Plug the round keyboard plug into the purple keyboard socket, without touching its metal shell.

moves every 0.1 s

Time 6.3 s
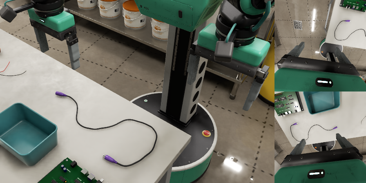C542 R453600393500600501421500562110e406547473 L543588349500600500421500562110e631516376

R500499502500500500460 L500499502
R501500500500501500460
R503501498500503500460
R508505491500509500460
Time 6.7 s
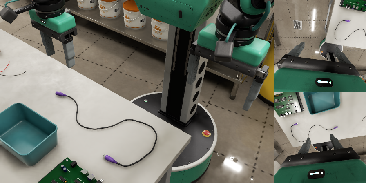C542 R454600392500600501423500564060e406547473 L543588349500600500421500562110e631516376

R515510483499516500462 L500499501
R523517475499524500500
R528523470500530500500
R529528467500533500500
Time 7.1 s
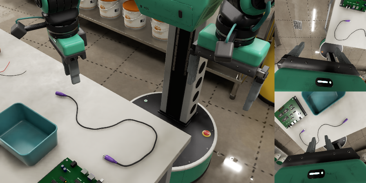C542 R464608381500600501451499587032e414550462 L543588349500600500421500562110e631516376

R529532467499534500500
R528534469499534500500
R527536470499534500500
R525537472499534500500
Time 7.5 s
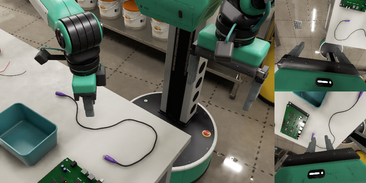C542 R475623367500600501498499600032e426557449 L543588349500600500421500562110e631516376

R523538473499533500500
R520537477499530500500
R517533481498527500500
R512526487499521500500
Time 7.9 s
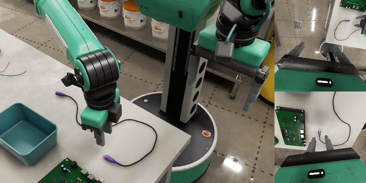C542 R483638358500600500539500592032e439566440 L544588349500600500421500562110e631516376

R507519492499515500500
R504512497499509500500
R502507500499505500500
R500502500
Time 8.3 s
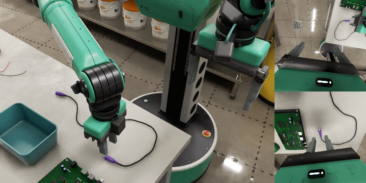C542 R485643356500600500550500587032e442570438 L543588349500600500421500562110e631516376

hold
hold
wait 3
R499497503
hold
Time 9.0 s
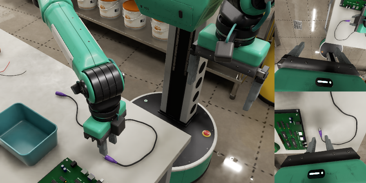C542 R485643356500600500550500587032e442570438 L543588349500600500421500562110e631516376

hold
hold
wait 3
R501503502
R501509502
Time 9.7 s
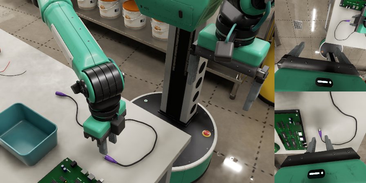C542 R485644356500600500550500587032e442570438 L543588349500600500421500562110e631516376

R501519501
R500527501
R501529501500500501500
R500524501
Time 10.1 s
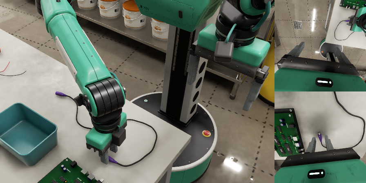C542 R485654356499600500550500587032e444575437 L543588349500600500421500562110e631516376

R500515501
R499507502
R500502502
hold
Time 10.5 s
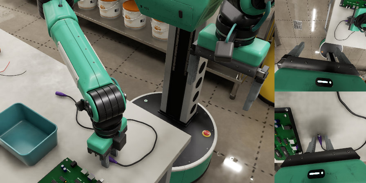C542 R485658356499600500550500587032e445578437 L543588349500600500421500562110e631516376

hold
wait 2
R500499501500500500468
hold
R500499502
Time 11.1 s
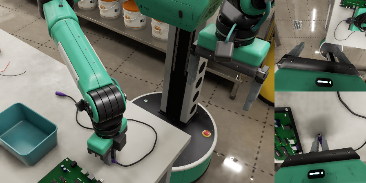C542 R485658356499600500550500587012e445578437 L543588349500600500421500562110e631516376

hold
R500498501500498500500
R500497501500496500500
R500495501499491500500
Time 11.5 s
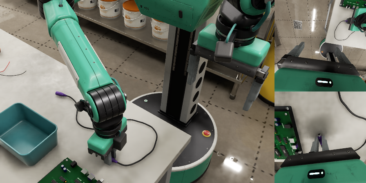C542 R485657356499600500546500589012e445578437 L543588349500600500421500562110e631516376

R499493501498483500500
R499490499498476500500
R499488497497470499500
R499488495497467499500
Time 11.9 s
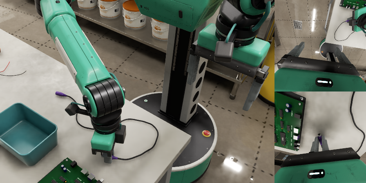C542 R485654355501600496511504599012e443576438 L543588349500600500421500562110e631516376

R498490493497467499500
R497493491497467499500
R497496490497466498500
R496498490497466498500
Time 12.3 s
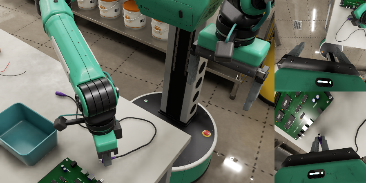C542 R484651351506600494464508593012e443576438 L543588349500600500421500562110e631516376

R496499491497466498500
R495500491498468498500
R495501492498470498500
R496500493499477498500
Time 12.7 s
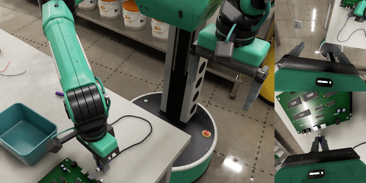C542 R482652346511599494428512568012e446579437 L543588349500600500421500562110e631516376

R496500495499486499500
R497499497499494500500
hold
R499499501500499500500
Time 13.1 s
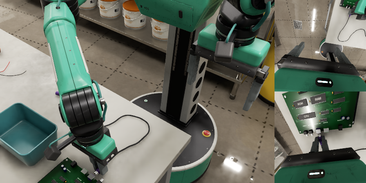C542 R481652345512599495422513561012e448580436 L543588349500600500421500562110e631516376

hold
hold
hold
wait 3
R499498501499500498500
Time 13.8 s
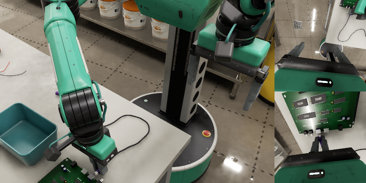C542 R481652345513599495422513561012e448580436 L543588349500600500421500562110e631516376

R499498501497500496500
R499498501497500496500
R500498502498500497500
hold
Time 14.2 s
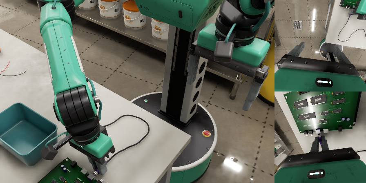C542 R481652345517598492423519560012e445581438 L543588349500600500421500562110e631516376

R500499501
hold
hold
hold
R499499501499500500500
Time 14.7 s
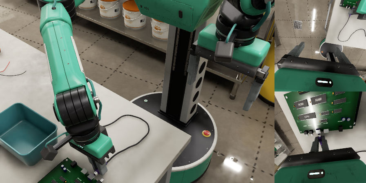C542 R481652344517598492423519560012e445581438 L543588349500600500421500562110e631516376

hold
R499499500
R499499500
R498499499
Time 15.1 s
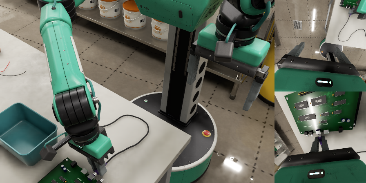C542 R480652344518598491423519560012e445581438 L543588349500600500421500562110e631516376

R497498499
R497498498
R497498497
R496498496
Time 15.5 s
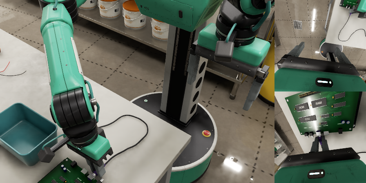C542 R479652343518598492423519560012e447582437 L544588349500600500421500562110e631516376

R495498495
R494498494
R494499493
R494499493
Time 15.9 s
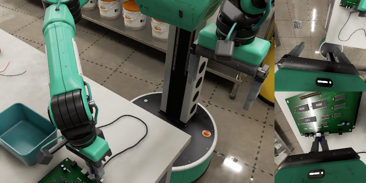C542 R479652342518598493423519560012e449582436 L544588349500600500421500562110e631516376

R494499494
hold
hold
hold
hold
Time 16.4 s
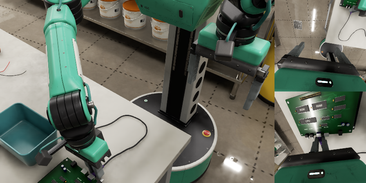C542 R479652342518598494422518560012e450582436 L544588349500600500421500562110e630516376

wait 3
R495499495
R496499497
R498499499
R499498500
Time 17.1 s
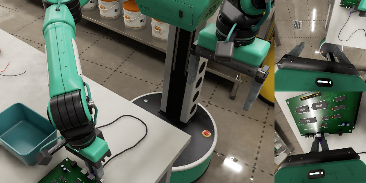C542 R479652342518598493422519560012e449582436 L543588349500600500421500562110e630516376

R500498501
R501498502
hold
hold
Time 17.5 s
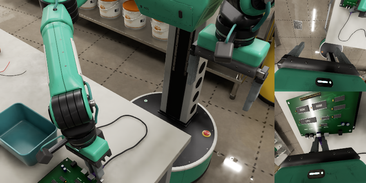C542 R479652342517598492423519560012e447582437 L543588349500600500421500562110e631516376

hold
R501498502500500500510
R501498502500500500507
hold
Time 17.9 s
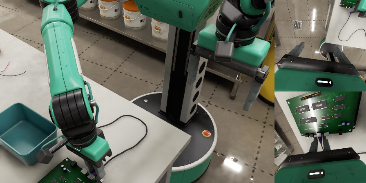C542 R479652342517598492423519560019e447581437 L544588349500600500421500562110e631516376

hold
R499498502
R498496502500500501500
R498489503501500503500
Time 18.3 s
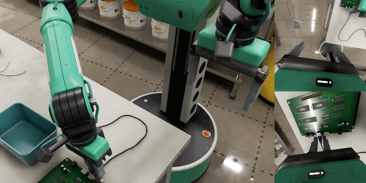C542 R479651342516598492422518560019e447581437 L543588349500600500421500562110e631516376

R498479505502500504500
R500469508502500506526
R503462510503500507500
R507461512504500508500
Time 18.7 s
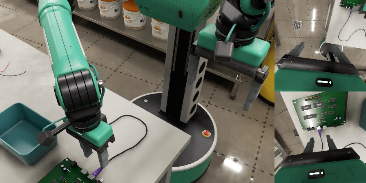C542 R479638345508600496421509561045e446573436 L543588349500600500421500562110e631516376

R510464514504500508500
R510473513503499506500
R506483509502500504500
R502492505
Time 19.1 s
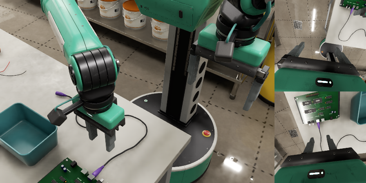C542 R482629349500600499421500561045e447565436 L544588349500600500421500562110e631516376

hold
hold
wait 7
R500498502
hold
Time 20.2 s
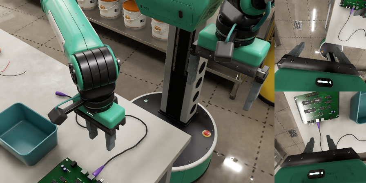C542 R483628349500600500421500561045e447564436 L543588349500600500421500562110e631516376

hold
hold
hold
hold
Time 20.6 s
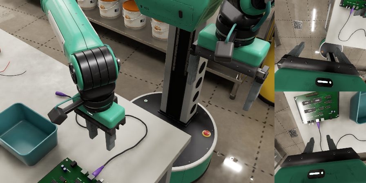C542 R482628349500600500421500561045e447564436 L543588349500600500421500562110e631516376

done
